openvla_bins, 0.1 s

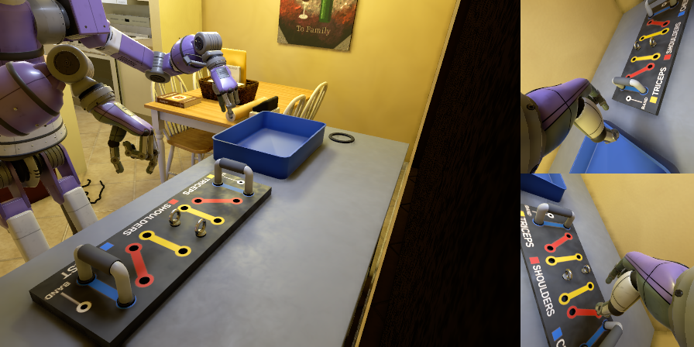R -264 -13 693, -6 96 26, 99 3 13, 28, tips 16 17 124, 16 76 125, 6 43 73, -10 40 65. L -108 -203 1075, 12 81 57, -47 -46 75, 28, tips 16 -17 124, 16 -76 125, 6 -44 73, -10 -40 65. Base. Camera 545, 6 -89 -46

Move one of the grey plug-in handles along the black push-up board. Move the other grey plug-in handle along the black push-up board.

126 138 119 123 112 122 99 128 128 128 128 128 128 128 128 128 128 128 128 130 138 119 132 144 134 99 128 128 128 128 128 128 128 128 128 128 128 128 128 128 128
